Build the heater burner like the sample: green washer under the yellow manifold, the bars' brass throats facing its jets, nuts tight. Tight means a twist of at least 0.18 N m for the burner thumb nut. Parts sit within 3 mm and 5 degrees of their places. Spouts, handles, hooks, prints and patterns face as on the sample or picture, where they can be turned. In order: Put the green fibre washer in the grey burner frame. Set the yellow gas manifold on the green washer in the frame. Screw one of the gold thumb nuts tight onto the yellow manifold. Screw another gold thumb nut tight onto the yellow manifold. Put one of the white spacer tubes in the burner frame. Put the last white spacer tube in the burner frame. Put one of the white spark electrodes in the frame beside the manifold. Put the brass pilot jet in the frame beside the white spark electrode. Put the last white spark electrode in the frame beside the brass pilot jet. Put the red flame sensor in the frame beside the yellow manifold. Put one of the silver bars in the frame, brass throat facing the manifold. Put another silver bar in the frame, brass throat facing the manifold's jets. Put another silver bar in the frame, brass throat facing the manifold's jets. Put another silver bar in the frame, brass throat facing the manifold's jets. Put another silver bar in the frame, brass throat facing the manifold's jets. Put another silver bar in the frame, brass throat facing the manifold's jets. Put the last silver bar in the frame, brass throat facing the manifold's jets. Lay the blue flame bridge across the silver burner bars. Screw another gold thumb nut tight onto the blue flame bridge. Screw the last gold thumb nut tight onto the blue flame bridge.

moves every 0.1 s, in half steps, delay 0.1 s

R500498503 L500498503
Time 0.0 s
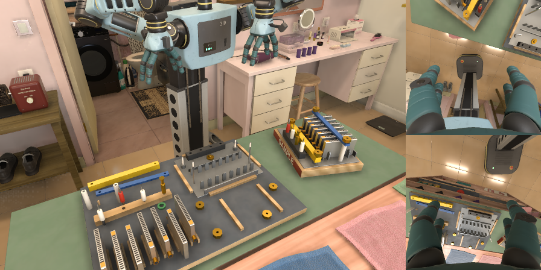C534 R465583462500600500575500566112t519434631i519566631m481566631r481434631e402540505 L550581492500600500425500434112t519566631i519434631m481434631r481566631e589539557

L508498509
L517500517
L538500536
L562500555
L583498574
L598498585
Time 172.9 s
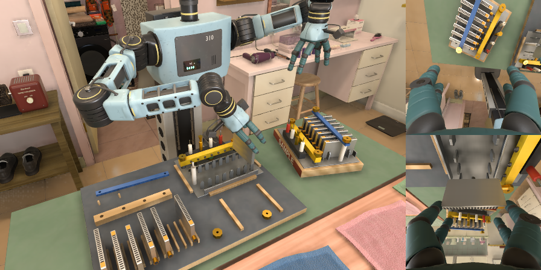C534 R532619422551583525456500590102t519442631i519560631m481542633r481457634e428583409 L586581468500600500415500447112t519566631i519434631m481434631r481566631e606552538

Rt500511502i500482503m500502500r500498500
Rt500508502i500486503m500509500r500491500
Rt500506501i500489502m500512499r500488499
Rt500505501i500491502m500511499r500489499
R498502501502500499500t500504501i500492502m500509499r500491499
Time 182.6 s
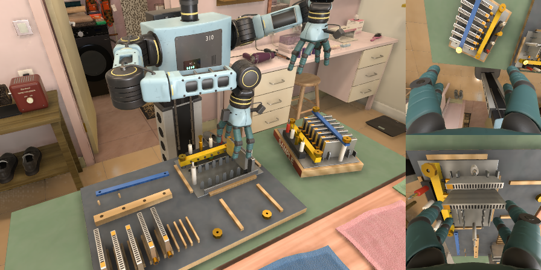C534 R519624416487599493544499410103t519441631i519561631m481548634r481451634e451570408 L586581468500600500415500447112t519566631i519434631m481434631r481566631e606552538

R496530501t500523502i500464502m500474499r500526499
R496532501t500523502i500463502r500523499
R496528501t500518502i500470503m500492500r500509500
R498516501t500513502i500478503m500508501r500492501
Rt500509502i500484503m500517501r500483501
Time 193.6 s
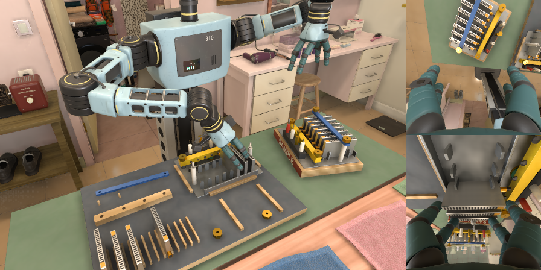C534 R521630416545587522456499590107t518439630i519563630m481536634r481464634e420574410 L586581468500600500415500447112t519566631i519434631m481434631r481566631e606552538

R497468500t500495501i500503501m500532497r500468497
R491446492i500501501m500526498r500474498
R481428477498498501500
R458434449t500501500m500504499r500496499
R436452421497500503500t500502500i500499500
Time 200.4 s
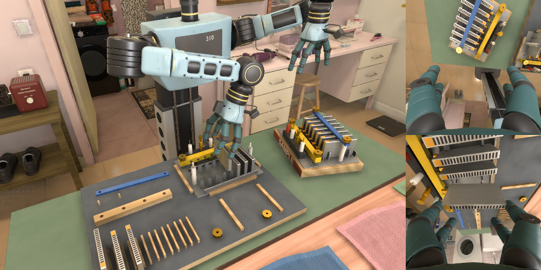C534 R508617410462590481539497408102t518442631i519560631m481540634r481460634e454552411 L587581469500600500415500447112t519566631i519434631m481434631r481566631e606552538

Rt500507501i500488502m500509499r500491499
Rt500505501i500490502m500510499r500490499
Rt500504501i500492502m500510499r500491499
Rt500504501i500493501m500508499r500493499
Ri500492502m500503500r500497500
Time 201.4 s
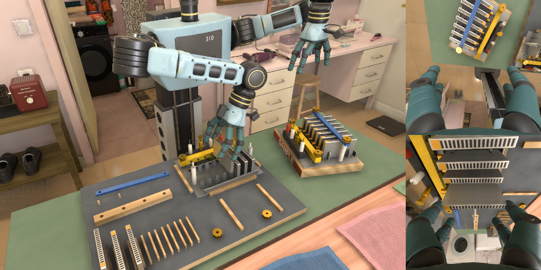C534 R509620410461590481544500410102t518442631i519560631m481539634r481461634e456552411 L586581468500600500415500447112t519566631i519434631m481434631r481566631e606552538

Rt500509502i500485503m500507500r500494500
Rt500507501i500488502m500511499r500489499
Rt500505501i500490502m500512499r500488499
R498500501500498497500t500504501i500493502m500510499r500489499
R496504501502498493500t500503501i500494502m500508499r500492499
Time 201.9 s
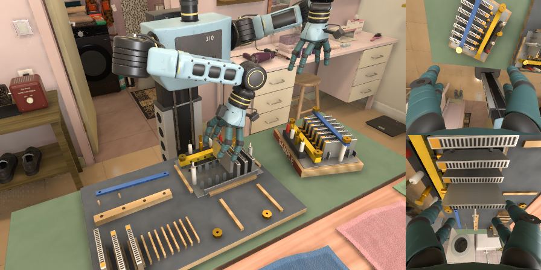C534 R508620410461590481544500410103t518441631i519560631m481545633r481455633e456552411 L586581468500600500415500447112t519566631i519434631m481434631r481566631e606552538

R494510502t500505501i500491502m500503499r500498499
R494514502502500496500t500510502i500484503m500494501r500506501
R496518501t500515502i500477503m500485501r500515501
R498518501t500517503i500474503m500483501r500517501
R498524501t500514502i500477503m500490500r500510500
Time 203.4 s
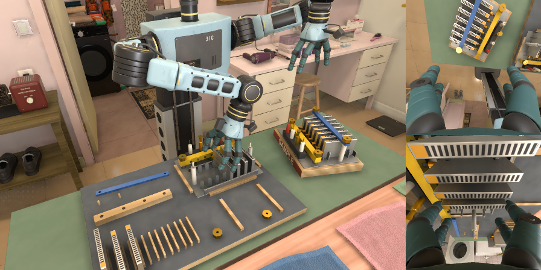C534 R508630410463591482544500410103t518441631i519560630m481548633r481452633e456557410 L586581469500600500415500447112t519566631i519434631m481434631r481566631e606552538

Rt500499500i500501500m500507499r500493499
R496496501t500497500i500502500m500512499r500488499
R496492501t500495500i500504500m500512500r500488500
R498486501t500493500i500506500m500514500r500485500
R498476501t500496500m500512499r500488499
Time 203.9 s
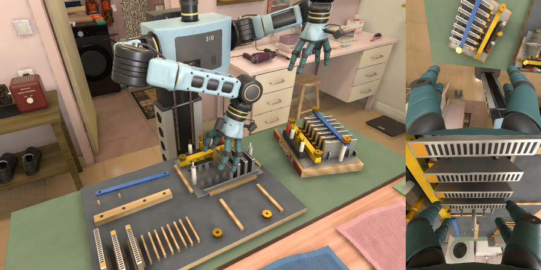C534 R508630410463591482544500410110t518437630i519563630m481553633r481447633e456557410 L586581468500600500415500447112t519566631i519434631m481434631r481566631e606552538

R495458497i500501501r500491499
R487436488t500501501m500505499r500495499
R470432465498500501500m500503499r500497499
R447446434498500504500
R426468408498500507500e439488496
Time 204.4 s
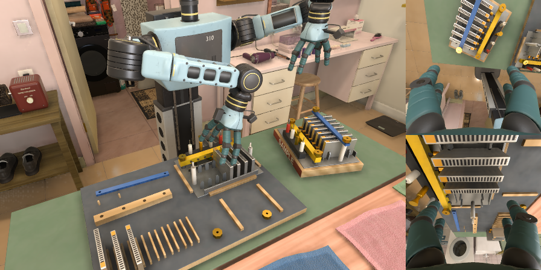C534 R507620408464591481545499410112t518435631i519566631m481564632r481436632e452553410 L586581469500600500415500447112t519566631i519434631m481434631r481566631e606552538

R413488390496500508500e438492497
R409498383495500509500e441500498
R407504383495500509500e446508498
R407504383495500509500e452512499
R407506383495500509500e459512501
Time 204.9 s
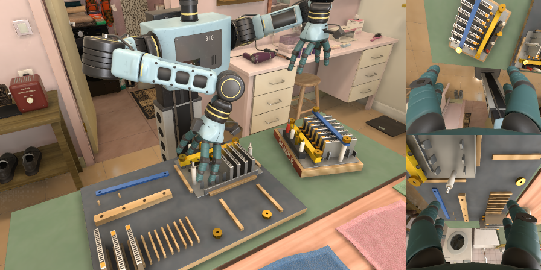C534 R490617385459589480544500410112t518435631i519565631m481565631r481435631e438552409 L586581468500600500415500447112t519566631i519434631m481434631r481566631e606552538

R408506381495500509500
R408506381494500508500
R408504381494498508500
R407504380494498508500
R412508389495498509500
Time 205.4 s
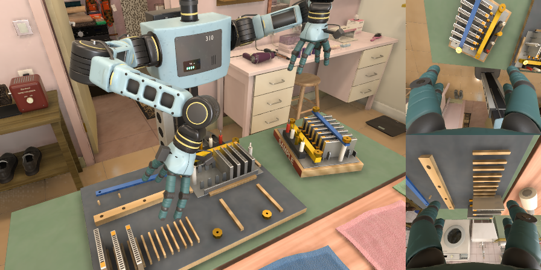C534 R471618358454586478544500410112t518435631i519565631m481565631r481435631e431555409 L586581468500600500415500447112t519566631i519434631m481434631r481566631e606552538

R423514403494500508500
R442522428495500507500
R467528457
R486526483497498503500
hold
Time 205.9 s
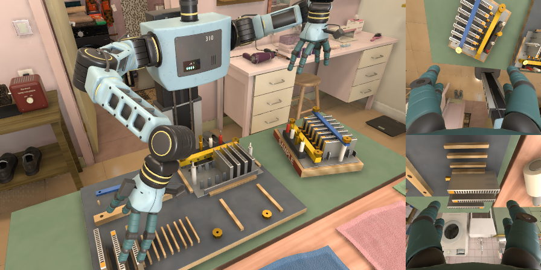C534 R456622338449583476544501410112t518435631i519565631m481565631r481435631e434560407 L586581468500600500415500447112t519566631i519434631m481434631r481566631e606552538

hold
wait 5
R500498503
hold
hold
R500506506
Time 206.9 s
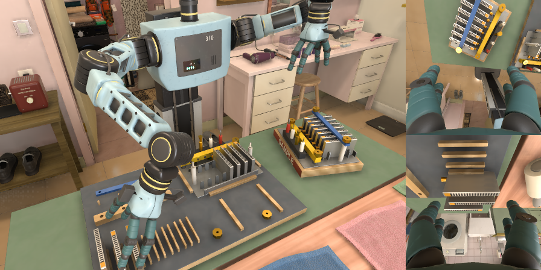C534 R456623338449582475545500410112t518435631i519565631m481565631r481435631e434560407 L586581468500600500415500447112t519566631i519434631m481434631r481566631e606552538

R499514508
R499524508
R498530507
R498528504
R500522503t500505500i500495500m500496500r500504500
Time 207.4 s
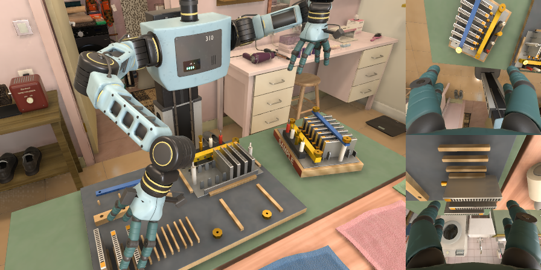C534 R456628339449582475545500410112t518435631i519565631m481565631r481435631e434562407 L586581468500600500415500447112t519566631i519434631m481434631r481566631e606552538

R500512503
R500506503m500496500r500504500
Rt500499500i500496500m500496500r500504500
Rt500498500i500501500m500496500r500504500
R498500501i500501500m500496499r500504499
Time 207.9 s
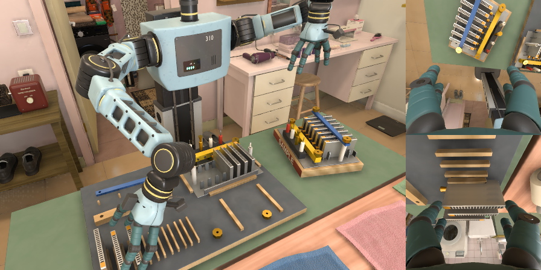C534 R456630339449582475545500410107t518439631i519561631m481560632r481440632e434563407 L586581468500600500415500447112t519566631i519434631m481434631r481566631e606552538

Rt500505501i500493502m500495501r500505501
Rt500515503i500477503m500482503r500518503
Rt500525503i500463502m500468502r500532502
R498496504t500526502i500460500m500467499r500533499
R498492504t500527502i500459499m500474497r500526497
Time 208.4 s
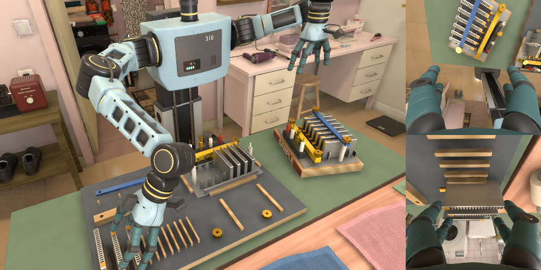C534 R456630338449582475545500410102t518441632i519559632m481537634r481463634e434563407 L586581468500600500415500447112t519566631i519434631m481434631r481566631e606552538

R498478504t500522502i500465501m500492499r500508499
R500462503t500515502i500474502m500510501r500490501
R504438507t500511502i500481502m500520502r500480502
R509420516t500508502i500485502m500522501r500479501
R524416538t500506502i500489502m500518500r500482500
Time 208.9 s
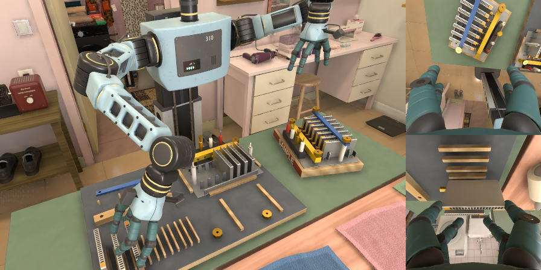C534 R456625339449582475545500411102t518441631i519559631m481530634r481470634e433561407 L586581468500600500415500447112t519566631i519434631m481434631r481566631e606552538

R543424563t500505501i500491502m500513499r500487499e493454511
R563442591t500506501i500489502m500507499r500493499e498460510
R578458612t500512502i500481503m500495500r500505500e506466508
R589470624t500520503i500469502m500481500r500519500
R591474630t500523503i500464501m500476499r500524499
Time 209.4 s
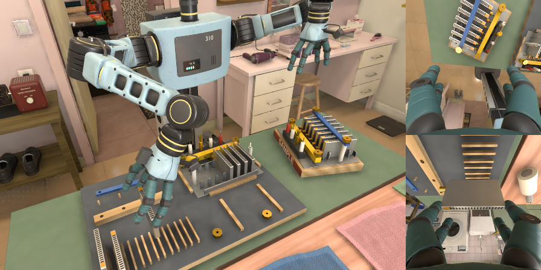C534 R466610353450582474545499411103t518440631i519559631m481548633r481453633e430552409 L586581468500600500415500447112t519566631i519434631m481434631r481566631e606552538

R591476630t500520503i500469502m500485499r500514499
R591474630t500514502i500477502m500502500r500498500e555468506
R591474630t500510502i500483502m500513500r500487500e566458513
R591474630t500508502i500487502m500517500r500483500e579446522
R590478628t500506501i500490502m500516499r500484499e584452526
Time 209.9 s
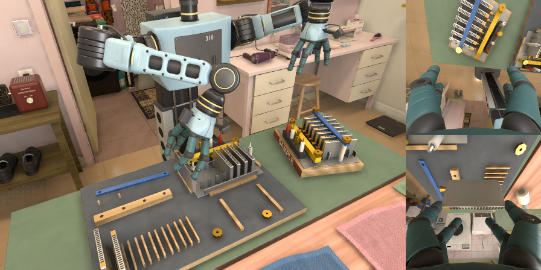C534 R487604383449582474545499411103t518441631i519559631m481536633r481464633e442543412 L586581468500600500415500447112t519566631i519434631m481434631r481566631e606552538

R587484625t500504501i500491502m500513499r500487499e591452533
R573512606t500504501i500493502m500510499r500491499e583472527
R555542581t500505502i500491502m500504500r500496500e571498516
R531572550t500509502i500485503m500496501r500504501e551524502
R512586524t500514503i500478503m500487501r500513501e536536493
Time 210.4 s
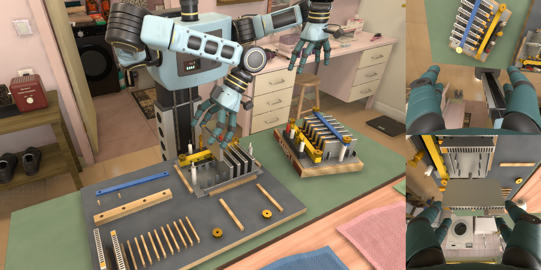C534 R503606407449582474545500411104t518440631i519560631m481551633r481449633e458539417 L586581469500600500415500447112t519566631i519434631m481434631r481566631e606552538

R501576507t500521503i500467502m500477500r500523500
R498556501t500522502i500465501m500478499r500522499
R497530503t500518502i500470502m500489499r500511499
R498512504t500513502i500478503m500505500r500495500
Rt500509502i500483503m500514501r500486501
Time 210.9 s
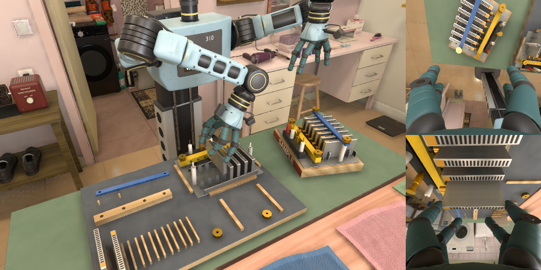C534 R504619408449582475544500410102t518441631i519559631m481529633r481471633e461544416 L586581468500600500415500447112t519566631i519434631m481434631r481566631e606552538

Rt500507501i500487502m500517500r500483500
Rt500505501i500490502m500515499r500485499
Rt500504501i500492502m500511499r500488499
Rt500504502i500493502m500509499r500491499
Rt500505502i500491502m500504500r500496500
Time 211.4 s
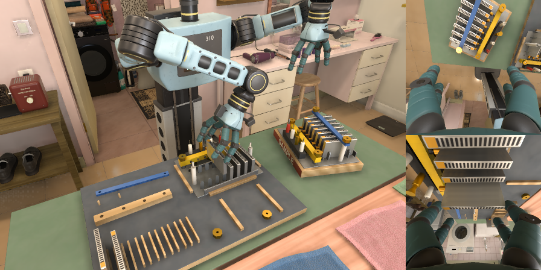C534 R504619408449582475545500410104t518440630i519560631m481549633r481451633e461544416 L586581468500600500415500447112t519566631i519434631m481434631r481566631e606552538

R496500501t500509502i500486502m500496500r500504500
Rt500515503i500476503m500485501r500515501
Rt500523502i500464501m500473499r500528499
R497498500t500524502i500463501m500475499r500525499
Rt500518502i500471502m500491500r500509500
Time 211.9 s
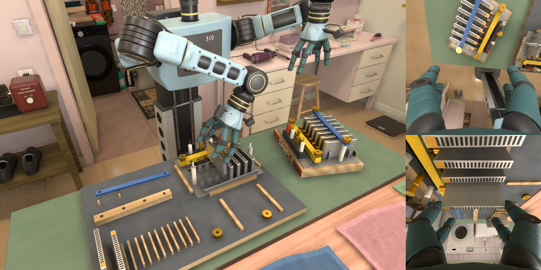C534 R504619408449582475545500410102t518441631i519559631m481534633r481466633e461544416 L586581468500600500415500447112t519566631i519434631m481434631r481566631e606552538

Rt500512502i500478503m500508501r500492501
R498500501497500503500t500507502i500485503m500519501r500481501
R498502501496500508500t500506502i500489502m500519500r500481500
R500506503496500511500t500505502i500491502m500515499r500484499
R498510501t500504501i500493501m500511498r500489498
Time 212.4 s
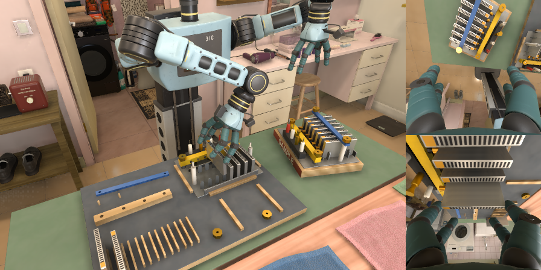C534 R504620408448581474545500411103t518440631i519559631m481542634r481459634e462544416 L586581468500600500415500447112t519566631i519434631m481434631r481566631e606552538

R498514501t500508502i500487503m500501500r500499500
R497516500t500514503i500478503m500489501r500511501
R497520500t500522503i500467502m500476500r500524500
R498528501
R497534503t500519502i500469502m500488499r500512499
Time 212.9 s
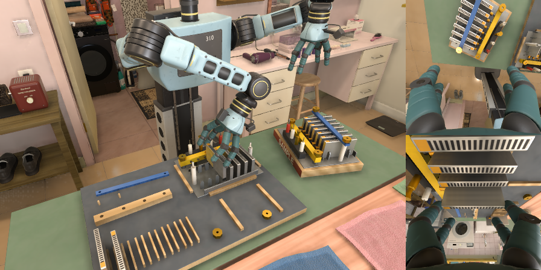C534 R504623408445579473545501410102t518441631i519559631m481535634r481465634e465547416 L586581468500600500415500447112t519566631i519434631m481434631r481566631e606552538

R498536501t500513502i500477503m500505500r500496500
R498528501t500509502i500483503m500514501r500486501
Rt500507501i500487502m500517500r500483500
R497504503t500505501i500490502m500515499r500485499
Rt500504501i500492502m500512499r500488499
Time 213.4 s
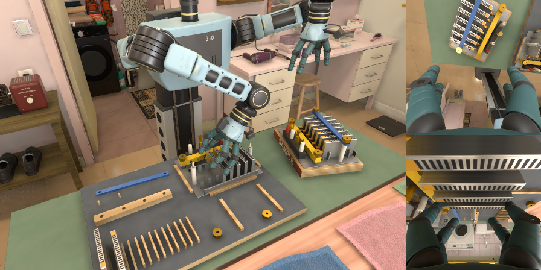C534 R504629408445579473544501410103t518440631i519559631m481542634r481458634e467550416 L586581468500600500415500447112t519566631i519434631m481434631r481566631e606552538

R496500501m500508499
Rt500507502i500487502m500501500r500499500
Rt500512503i500481503m500491501r500508501
Rt500511503i500482503m500490501r500510501
Rt500503501i500495501m500499500r500501500
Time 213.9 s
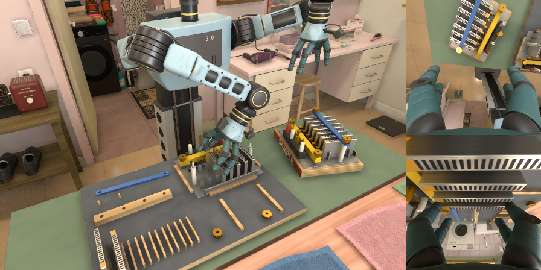C534 R504629408445579473545500410103t518440631i519559631m481546633r481454633e467550416 L586581469500600500415500447112t519566631i519434631m481434631r481566631e606552538

R497498500t500498499i500502500m500507499r500493499
R497494500t500496499i500504500m500511499r500489499
R497490500t500495500i500505500m500511500r500490500
R497480500t500494500i500505500m500513499r500487499
R493470498t500498501i500502501m500511499r500489499
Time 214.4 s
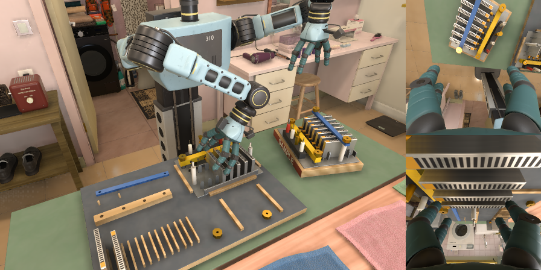C534 R504629408445579473545501410111t518436630i519563631m481552633r481448633e466549416 L586581468500600500415500447112t519566631i519434631m481434631r481566631e606552538

R480454485m500508499r500491499
R460444465m500505499r500495499
R435454435499500498500t500501500r500497499
R410474411e413480487
R395494397500500497500m500501499e406492485
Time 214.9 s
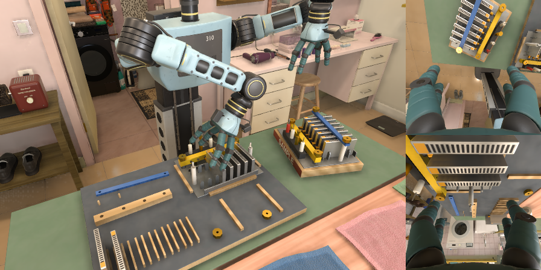C534 R497619400446580473545500411112t518434631i519565631m481564632r481436632e454544414 L586581469500600500415500447112t519566631i519434631m481434631r481566631e606552538

R391500393e407498489
R390502391e404514489
R390502391502498499500e406530490
R390502391e407544492
R389504390499500498500e415548495
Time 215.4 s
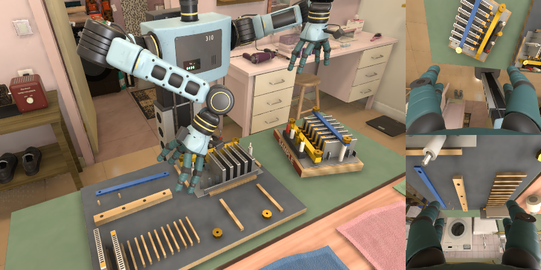C534 R475619376448581474545501411112t518435631i519565631m481565631r481435631e433547411 L586581468500600500415500447112t519566631i519434631m481434631r481566631e606552538

R389504390499500498500e426550499
R389504390
R390502391499498498500e457538502
R393502394e472534500
R400502403499498498500
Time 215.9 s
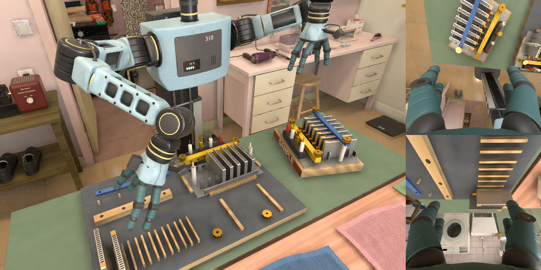C534 R454620354449582475545501411112t518435631i519565631m481565631r481435631e422554411 L586581468500600500415500447112t519566631i519434631m481434631r481566631e606552538

R414504416
R440512444
R467518467497500500500
R487516488
hold
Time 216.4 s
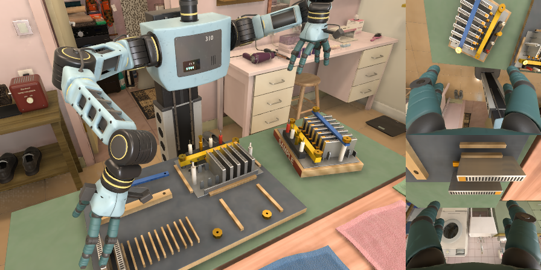C534 R437623337450583475545500411112t518435631i519565631m481565631r481435631e420560410 L586581468500600500415500447112t519566631i519434631m481434631r481566631e606552538

hold
hold
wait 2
R503498503
hold
hold
